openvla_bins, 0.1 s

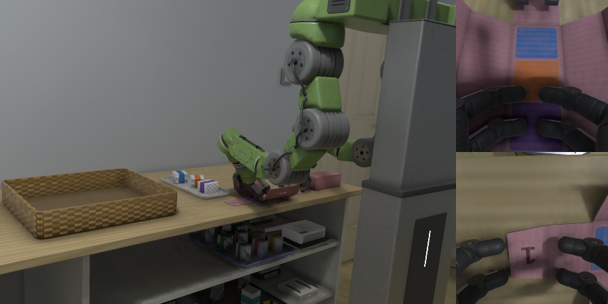R 252 153 1702, -13 98 12, -77 -3 -64, 50, tips 18 -33 132, 18 33 132, -18 33 132, -18 -33 132. L 110 158 1591, 39 76 51, 62 19 -76, 11, tips 18 13 130, 18 -14 131, -18 -13 129, -18 14 129. Base. Camera 1242, 6 -98 -18

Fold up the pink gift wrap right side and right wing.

128 128 128 128 128 128 101 128 128 128 128 128 128 128 128 128 128 128 128 128 128 128 128 128 128 22 128 128 128 128 128 128 128 128 128 128 128 128 128 128 128
